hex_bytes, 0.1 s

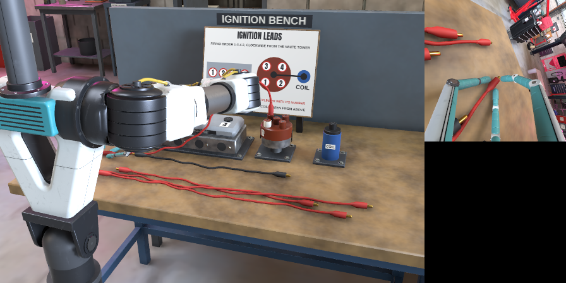R -384 682 1363, -81 58 7, -21 -40 89, 29, tips 0 -19 199, 19 11 200, -18 11 200. Base. Camera 699, -2 43 90, 100 4 0

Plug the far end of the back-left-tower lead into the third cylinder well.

800800800800800800DA98008247F77C67E67F28397EA7F5800800800
